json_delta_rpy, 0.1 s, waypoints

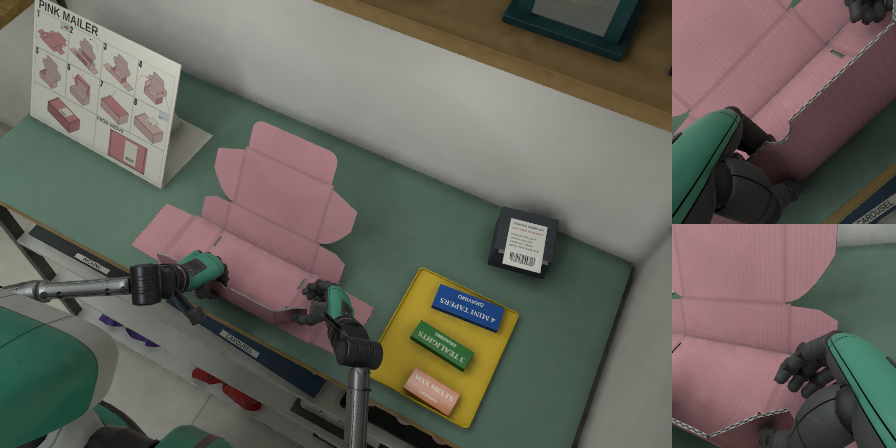R 488 -151 48, -5 75 -66, 100 0 -7, 42, tips 15 18 124, 21 75 125, 4 75 125, -12 75 122, -27 76 110. L 456 31 19, 8 -3 -100, -96 28 -8, 0, tips 17 -39 122, 19 -52 125, 7 -50 125, -12 -47 121, -28 -49 109. Base. Camera 2 -426 1208, 50 21 -84, 40 -91 1

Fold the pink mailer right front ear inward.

{"right": {"position": {"x": 20.4, "y": 52.8, "z": 0.0}, "rotation": {"roll": -0.3, "pitch": -0.5, "yaw": -0.3}, "grip": 0.41, "thumb": {"thumb_x": 2.0, "thumb_y": 2.1, "thumb_z": -0.2}, "index": {"index_x": -0.2, "index_y": 0.6, "index_z": -0.4}, "middle": {"middle_x": 0.1, "middle_y": -0.5, "middle_z": 0.6}, "ring": {"ring_x": 0.0, "ring_y": 0.1, "ring_z": 0.0}, "little": {"little_x": 0.0, "little_y": -0.7, "little_z": -0.1}}, "left": {"position": {"x": -0.8, "y": 5.5, "z": -12.0}, "rotation": {"roll": 0.9, "pitch": 1.6, "yaw": 0.1}, "thumb": {"thumb_x": 2.0, "thumb_y": -25.6, "thumb_z": -12.3}, "index": {"index_x": 0.1, "index_y": 17.7, "index_z": -8.4}, "middle": {"middle_x": -1.9, "middle_y": 10.6, "middle_z": -5.5}, "ring": {"ring_x": 0.7, "ring_y": 3.1, "ring_z": -1.6}, "little": {"little_x": 0.0, "little_y": 0.1, "little_z": 0.0}}, "base": {"forward": 0.1, "left": 0.1, "turn_left": 0.0}}
